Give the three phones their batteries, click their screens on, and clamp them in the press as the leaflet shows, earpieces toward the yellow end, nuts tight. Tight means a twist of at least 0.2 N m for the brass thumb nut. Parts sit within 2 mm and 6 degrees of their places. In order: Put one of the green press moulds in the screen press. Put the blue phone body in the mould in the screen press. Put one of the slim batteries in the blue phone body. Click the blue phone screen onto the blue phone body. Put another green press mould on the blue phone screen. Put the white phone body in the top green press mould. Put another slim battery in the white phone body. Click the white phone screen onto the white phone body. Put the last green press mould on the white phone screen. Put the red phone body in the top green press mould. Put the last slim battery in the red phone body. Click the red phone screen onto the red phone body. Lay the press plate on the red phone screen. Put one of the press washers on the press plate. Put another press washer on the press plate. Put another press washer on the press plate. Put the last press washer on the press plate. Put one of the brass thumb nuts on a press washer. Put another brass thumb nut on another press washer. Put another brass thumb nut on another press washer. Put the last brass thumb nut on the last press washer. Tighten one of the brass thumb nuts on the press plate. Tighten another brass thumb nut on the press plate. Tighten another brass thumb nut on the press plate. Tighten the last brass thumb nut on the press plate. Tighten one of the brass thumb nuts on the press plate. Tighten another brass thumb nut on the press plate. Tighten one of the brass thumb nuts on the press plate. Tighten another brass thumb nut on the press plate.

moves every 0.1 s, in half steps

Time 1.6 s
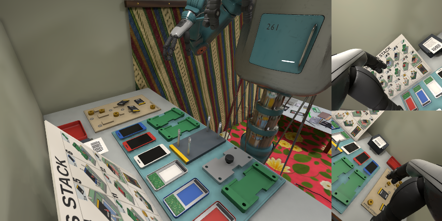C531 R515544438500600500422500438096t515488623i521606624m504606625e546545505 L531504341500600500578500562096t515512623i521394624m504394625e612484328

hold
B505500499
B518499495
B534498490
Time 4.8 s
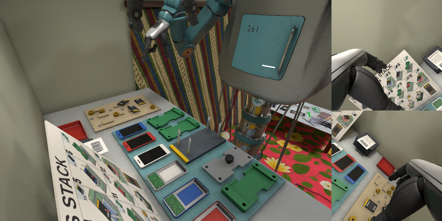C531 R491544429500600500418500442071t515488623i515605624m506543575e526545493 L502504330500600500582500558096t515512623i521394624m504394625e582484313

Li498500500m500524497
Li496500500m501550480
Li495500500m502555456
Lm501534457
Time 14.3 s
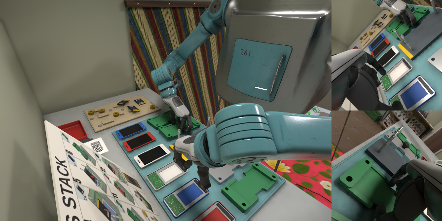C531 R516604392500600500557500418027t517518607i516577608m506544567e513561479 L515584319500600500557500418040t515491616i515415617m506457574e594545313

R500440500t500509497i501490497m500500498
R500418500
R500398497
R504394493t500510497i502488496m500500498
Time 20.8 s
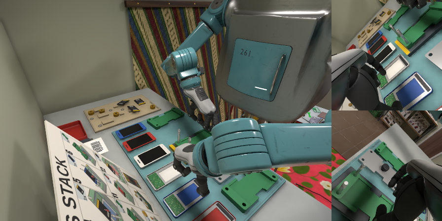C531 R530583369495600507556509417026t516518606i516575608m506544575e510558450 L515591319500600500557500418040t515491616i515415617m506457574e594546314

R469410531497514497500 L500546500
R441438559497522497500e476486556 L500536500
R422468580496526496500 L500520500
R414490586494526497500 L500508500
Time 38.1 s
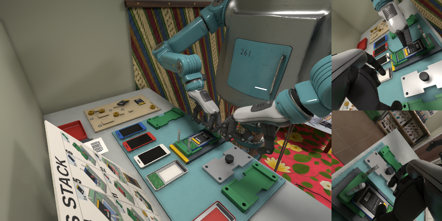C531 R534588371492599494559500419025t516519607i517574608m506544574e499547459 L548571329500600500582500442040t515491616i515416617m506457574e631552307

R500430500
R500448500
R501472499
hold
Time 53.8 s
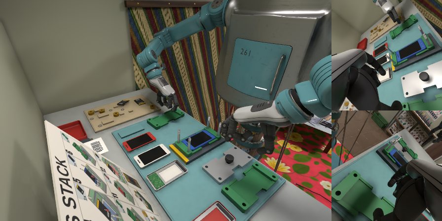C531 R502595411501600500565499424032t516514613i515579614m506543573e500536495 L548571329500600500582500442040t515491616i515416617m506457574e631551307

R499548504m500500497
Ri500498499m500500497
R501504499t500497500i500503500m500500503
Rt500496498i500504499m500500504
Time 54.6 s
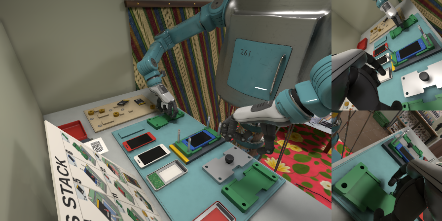C531 R502602411500600500565500424034t515513611i516581612m506543574e500538494 L548571329500600500582500442040t515491616i515416617m506457574e631552307

R500528500
R500522500
R500516500
R500510500
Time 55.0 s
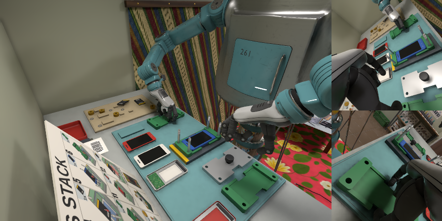C531 R502606411500600500565500424034t515513611i516581612m506543574e501540493 L548571329500600500582500442040t515491616i515416617m506457574e631552307

hold
hold
Rt500503496i500497496
Rt501509496i501492496
Rt501507498i499500500
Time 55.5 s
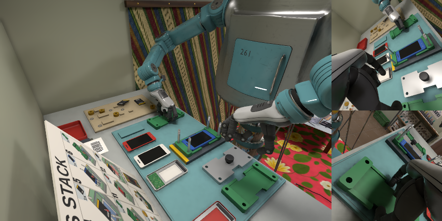C531 R502607411500600500565500424028t516517608i516576609m506543574e501540493 L548571329500600500582500442040t515491616i515416617m506457574e631552307

Rt500504499i500497499m500500498
Rt500502500i500498499m500500497
Rt500501500m500500497
Rm500500497
Rt500504498i501496498
Rm500500498
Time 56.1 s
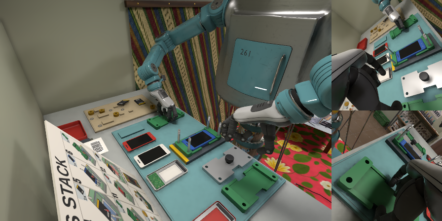C531 R502607411500600500565500424027t516517607i516576608m506544570e501540493 L548571329500600500582500442040t515491616i515416617m506457574e631552307

Rt500507498i501493498m500500498
hold
Rt500508498i501492498m500500498
hold
R500496500t500509497i501491497m500501498
R500480500
R500456500t500510497i501489496m500501498
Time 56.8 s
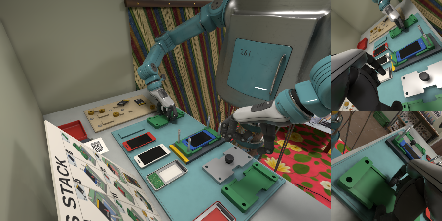C531 R502605411500600500565500424027t516518607i516577608m506544566e501540493 L548571329500600500582500442040t515491616i515416617m506457574e631552307

R500426500
R501402496500502500500
R509390484500506500500t500511497i502487496m500500498
R521394468
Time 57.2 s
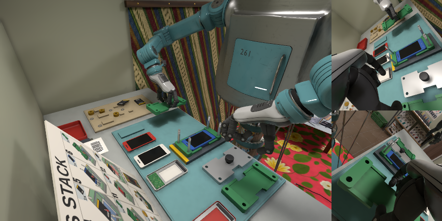C531 R503586409500600500563500423028t517518607i516577608m506545565e499533496 L548571329500600500582500442040t515491616i515416617m506457574e631552307

R542422439501504499500e475490453
R558456412501506499500
R566482398
R570494396499504499500
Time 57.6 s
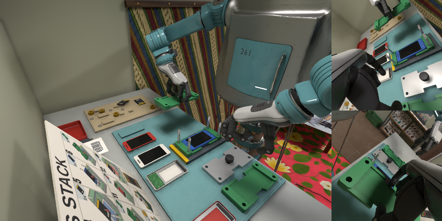C531 R514575393500600501561501420028t517518607i516577608m506545563e494534481 L548571329500600500582500442040t515491616i515416617m506457574e631551307

R570498396497506500500
R566504401499506501500
R553520418500504500500
R540534441499504499500
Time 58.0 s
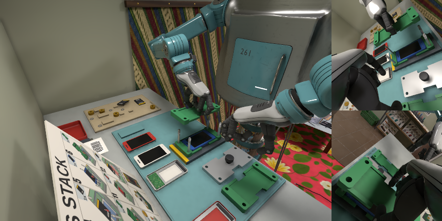C531 R528576373500600501558501418028t516518607i516577608m506545563e495540459 L548571329500600500582500442040t515491616i515416617m506457574e631551307

R523538469
R507530490
R500516497
R500506500
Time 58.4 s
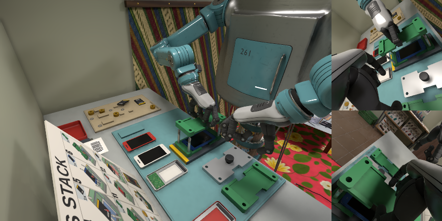C531 R531582369500600500557500418028t516518607i516577608m506545563e497544456 L548571329500600500582500442040t515491616i515416617m506457574e631551307

hold
hold
hold
R497500500503498497500
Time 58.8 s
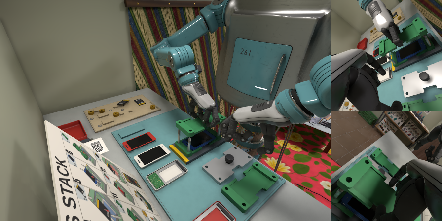C531 R531583369501600500557500418028t516518607i516577608m506545563e497544456 L548571329500600500582500442040t515491616i515416617m506457574e631551307

R497502500504498496500
R499506499
R500510500501500499500
R500512500
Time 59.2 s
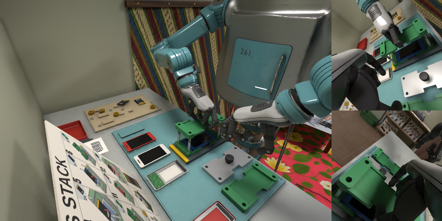C531 R531584369503600502558500418028t516518607i516577608m506545563e498544455 L548571329500600500582500442040t515491616i515416617m506457574e631551307

R500512500
R500512500t499512496m500500499
R500512500
R500510500
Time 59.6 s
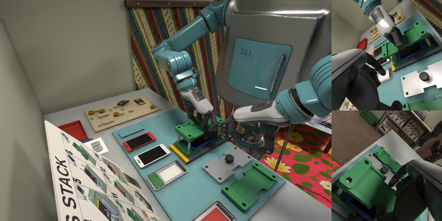C531 R531587369503600502557500418027t516518607i516577608m506545563e498545455 L548571329500600500582500442040t515491616i515416617m506457574e631551307

R500510500
R500512500
R500512500
R500512500
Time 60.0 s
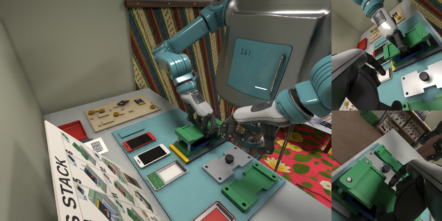C531 R531589369503600502557500418027t516518607i516577608m506545562e499546456 L548571329500600500582500442040t515491616i515416617m506457574e631551307

R500510500
R500512500
R500516500
R500500500
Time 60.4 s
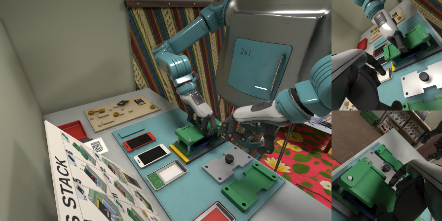C531 R531590369502600502557500418027t516519606i516578609m506545562e499547456 L549571330500600500582500442040t515491616i515416617m506457574e631551307

hold
hold
hold
R500498500
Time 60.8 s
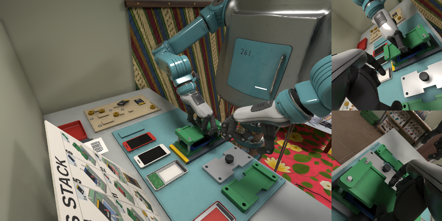C531 R531590369503600502557500418027t516519607i516578609m506545562e499547456 L548571329500600500582500442040t515491616i515416617m506457574e631551307

hold
hold
R500500500497500497500
R499500501495500493500
R499504501495500493500
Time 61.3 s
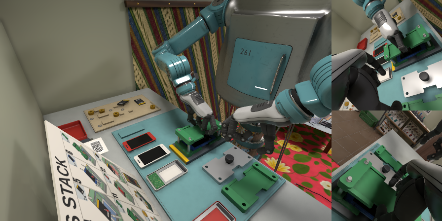C531 R531590369505600500557497418027t516519607i516578609m506545562e499547457 L548571329500600500582500442040t515491616i515416617m506457574e631551307

R500510500
R500512500
R500512500
R500510500
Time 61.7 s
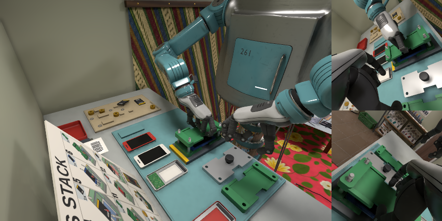C531 R531592369507600499557496418027t516519607i516578609m506545562e500548458 L548571329500600500582500442040t515491616i515416617m506457574e631551307

R500510500
R500512500
R500512500
R500510500t500511497i503486494
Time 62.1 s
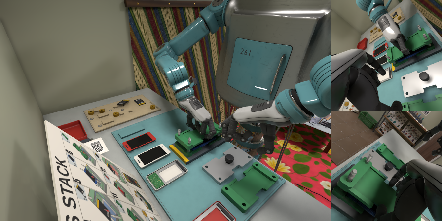C531 R531595369507600500557496418027t516519607i516578609m506545562e501549458 L548571329500600500582500442040t515491616i515416617m506457574e631551307

R500510500
R500512500
R501512501
R501512501
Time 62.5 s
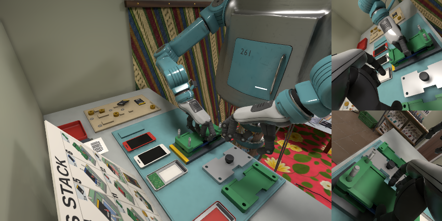C531 R531597369507600499557496418027t516518607i517577608m506545562e502550458 L548571329500600500582500442040t515491616i515416617m506457574e631551307

R500512500
R500508500
hold
hold
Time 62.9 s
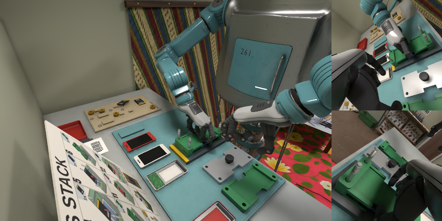C531 R531599369506600500557496418027t516518607i517577608m506545562e502551458 L548571329500600500582500442040t515491616i515416617m506457574e631551307

Rt499506499i500493498 L480500504500504500500
Rt500499500i500499500 L455500508500506500500
R499496501i500501500 L428500513500510500500
R499494501 L409500517500514500500
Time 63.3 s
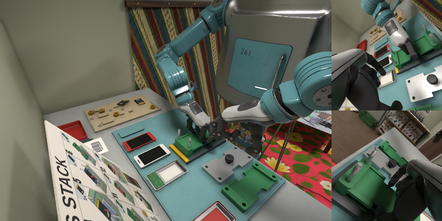C531 R531599369506600500557496418028t516518607i517577608m506545562e502551458 L540572331500600500579500439040t515491616i515416617m506457574e622552308

R500492500t500497501i500503501m500499502 L395500518500516500500
R500488500t500501499i499498499m500499512 L389500518499518501500
R500470500t500503499m500499511 L388500520499518501500
R499450501t500500499i500499499m500500508 L390506519499518501500
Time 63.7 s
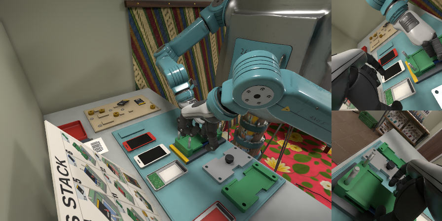C531 R531595369506600499557496418027t516518607i516576607m506543572e501549458 L517572334501600500571500429040t515491616i515416617m506457574e598547313

R493422507500506500500t500502500i500499500 L412538517500518503500
R484408521500514500500t500505499i500496499m500500499 L438572511500516503500
R461430551501530501500t500501500i500499500m500500501 L468594506499516501500
R439464582501544501500t500503499i500497499m500500499 L490598502499514501500
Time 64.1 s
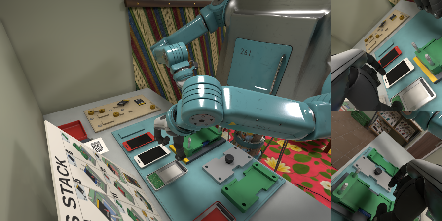C531 R526579374505600499548496412022t516521606i517574607m506543573e496543464 L503584336501600500561500421040t515491616i515416617m506457574e584544322

R427490598500550500500t500498500i500501501m500500501 L499584501499510501500
R425498600501550501500 L501560499
R424500598501550501500 L501530499
R429500593501546501500
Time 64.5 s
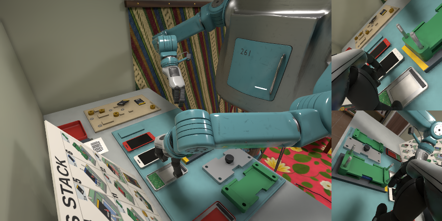C531 R510578395504600497512497401024t516519606i516575608m506543574e498537491 L503597336500600500557500418040t515491616i515416617m506457574e583547325

R455500559501530501500
R484500521 L500500500
hold
hold
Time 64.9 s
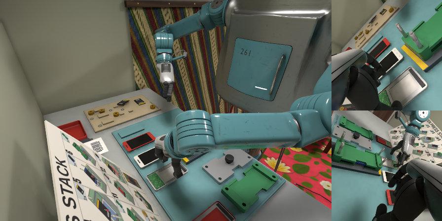C531 R504577402503600497499497400025t516519606i517575608m506543574e501532499 L503598336500600500557500418040t515491616i515416617m506457574e583547325

hold
Re507514498
Re517536496
R500502500e524552492
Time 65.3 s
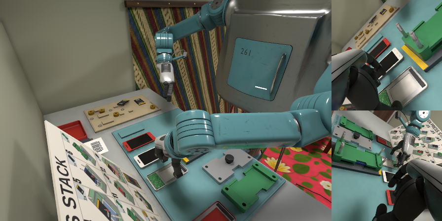C531 R504577402503600497499497400025t516519606i517575608m506543574e502536499 L503598336500600500557500418040t515491616i515416617m506457574e583547325

Re528558490
Re532558486
Re536562478
Re540564474
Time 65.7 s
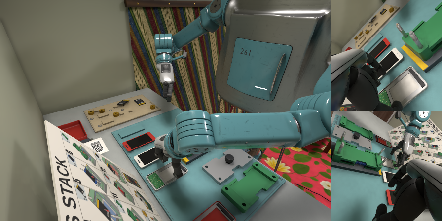C531 R504578402503600497499497400025t516519606i517575608m506543574e509548496 L503598336500600500557500418040t515491616i515416617m506457574e583547325

Re542564468
Re545562460
Re542556460
R500500500
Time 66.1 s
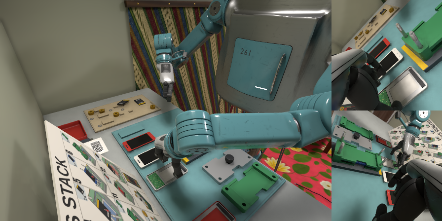C531 R504578402503600497499497400025t516519606i517575608m506543574e518561489 L503598336500600500557500418040t515491616i515416617m506457574e583547325

hold
hold
hold
R469500540501520501500e516494533
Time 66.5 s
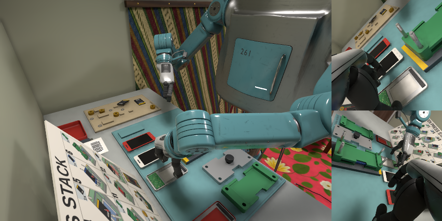C531 R504578403503600497498497400025t516519606i517575608m506543574e519562488 L503598336500600500557500418040t515491616i515416617m506457574e583547325

R439500582501542501500e530486568
R426500603501552501500e536480579
R424500601501552501500e537480569
R424502598501550501500e537482558
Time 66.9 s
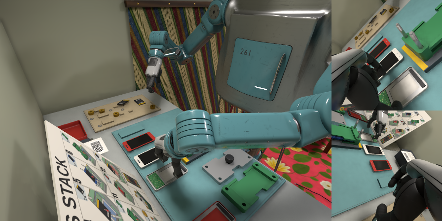C531 R487578424501600497462498408025t516519606i517575608m506543574e526559503 L503598336500600500557500418040t515491616i515416617m506457574e583547325

R424508598503550500500e536488544
R427526596504552501500
R431546588504552501500
R445572569503550503500
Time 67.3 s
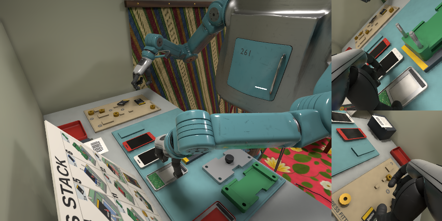C531 R472584443501600499431500428025t516519606i517575608m506543574e534558510 L503598336500600500557500418040t515491616i515416617m506457574e583547325

R460590550503546503500
R480584528503532500500
R492564512501518501500
R499536501
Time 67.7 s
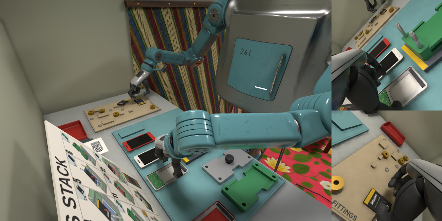C531 R468600448500600500418500443025t516519606i517575608m506543574e542563507 L503598336500600500557500418040t515491616i515416617m506457574e583547325

hold
hold
hold
L500514500
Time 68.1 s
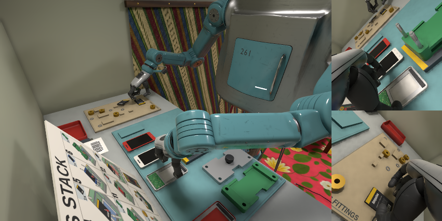C531 R468600448500600500418500443025t516519606i517575608m506543574e543564507 L503598336500600500557500418040t515491616i515416617m506457574e583547325

L500526500
L500530500
L500526500
L500520500
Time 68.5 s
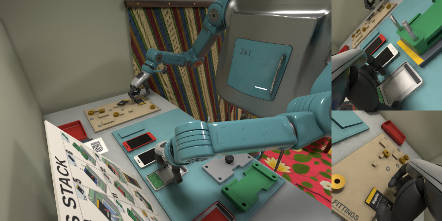C531 R468600448500600500418500443025t516519606i517575608m506543574e543564507 L503604336500600500557500418040t515491616i515416617m506457574e583548327

R500502500 L499514501t500499498i500501499
L499510499t500497500i500503500m500500499
L500506500t500499498i500501498m500500501
L500502500
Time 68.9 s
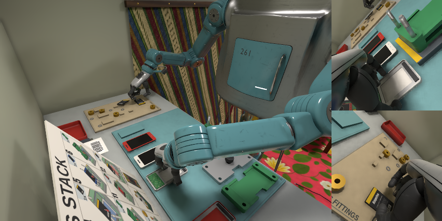C531 R468601448500600500418500443025t516519606i517575608m506543574e543564507 L503606336500600500557500418037t515489615i515418616m506457574e582548328

L500502500t500501500i500501496m500500501
Li501507492
Li502511493
Li502510496
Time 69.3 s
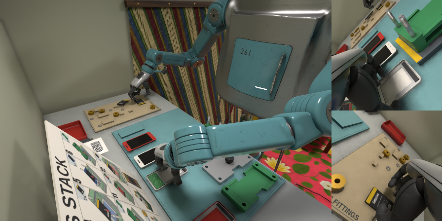C531 R468601448500600500418500443025t516519606i517575608m506543574e543564507 L503606336500600500557500418034t515490615i517426608m506457575e582548328

Lt500494499i499500502m500500498
Lt501490494i500501499m500500497
Lt501489491i500502498m500500497
Lt501492493i501504497m500500497
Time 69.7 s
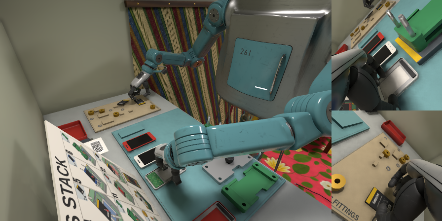C531 R468601448500600500418500443025t516519606i517575608m506543574e543564507 L503606336500600500557500418022t516480608i517429607m506457572e582548328

Lt500497496m500500497
Lt500496498i500504499
Lt500502500i500500502m500500504
Lt501498501i500500502
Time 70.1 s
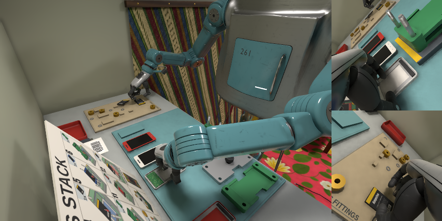C531 R468601448500600500418500443025t516519606i517575608m506543574e543564507 L503606336500600500557500418019t516478606i517431607m506457572e582548328

Lt501496500i501503500m500500503
Lt501499500i500499500m500500501
Lt500499500
Lt500501500
